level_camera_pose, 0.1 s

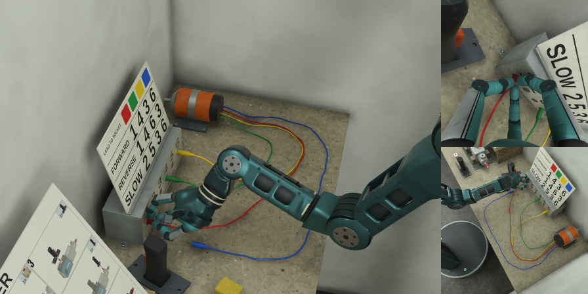R -125 1185 1021, -72 64 27, 0 -38 92, 6, tips 0 -9 149, 12 7 152, -10 6 151. Camera 2063, 1 69 73, 100 -1 0
R469796505428564527500462592006t500500500i500500500m500500500

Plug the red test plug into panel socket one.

R468796505427563527500461592022t500523484m531482472
